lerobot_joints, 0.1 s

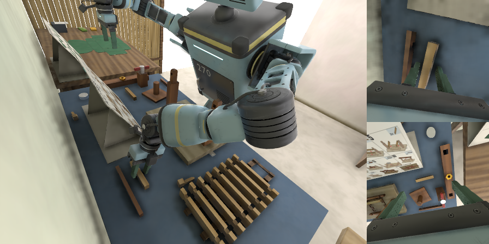R joints 152 74 -104 111 -75 104 -142, 421 -403 297, 0 0 -100, 0 -100 0, 110. L joints 124 28 -124 102 67 -55 -4, 547 149 21, 32 2 -95, -95 -2 -33, 38. Torso joints 393. Base. Camera 671 481 567, -51 -57 -65, -80 59 11
{"right_j1.pos": 151.7, "right_j2.pos": 73.9, "right_j3.pos": -104.1, "right_j4.pos": 111.5, "right_j5.pos": -74.5, "right_j6.pos": 103.8, "right_j7.pos": -141.7, "right_grip.pos": 100, "left_j1.pos": 124.1, "left_j2.pos": 27.9, "left_j3.pos": -124.2, "left_j4.pos": 101.8, "left_j5.pos": 66.7, "left_j6.pos": -55.5, "left_j7.pos": -4.0, "left_grip.pos": 34, "t1.pos": 392.6, "forward.pos": 0.0, "left.pos": 0.0, "turn_left.pos": 0.0}

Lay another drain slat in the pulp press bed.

{"right_j1.pos": 151.7, "right_j2.pos": 73.9, "right_j3.pos": -104.1, "right_j4.pos": 111.5, "right_j5.pos": -74.5, "right_j6.pos": 103.8, "right_j7.pos": -141.8, "right_grip.pos": 100, "left_j1.pos": 124.2, "left_j2.pos": 27.9, "left_j3.pos": -124.2, "left_j4.pos": 101.8, "left_j5.pos": 66.8, "left_j6.pos": -55.5, "left_j7.pos": -4.0, "left_grip.pos": 0, "t1.pos": 392.6, "forward.pos": 0.1, "left.pos": 0.0, "turn_left.pos": 0.0}
